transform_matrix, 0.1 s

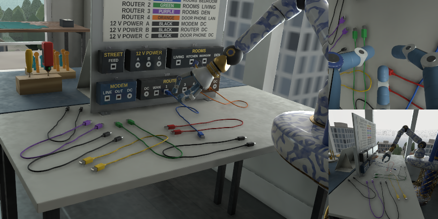R 517 325 911, 33 66 -67, -29 -61 -74, 29, tips 0 -23 146, 19 11 146, -20 11 147. Base. Camera -709 979 1315, 85 -41 -32, -41 -91 7
matrix: 0.900 -0.286 0.329 0.517 -0.436 -0.609 0.662 0.325 0.011 -0.740 -0.673 0.911; gripper: 0.029; thumb: 0.000 -0.023 0.146; index: 0.019 0.011 0.146; middle: -0.020 0.011 0.147
base: 0.000 0.000 0.000

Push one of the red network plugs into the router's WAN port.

matrix: 0.977 -0.144 0.159 0.494 -0.215 -0.665 0.715 0.336 0.003 -0.733 -0.681 0.900; gripper: 0.028; thumb: 0.000 -0.022 0.146; index: 0.020 0.011 0.147
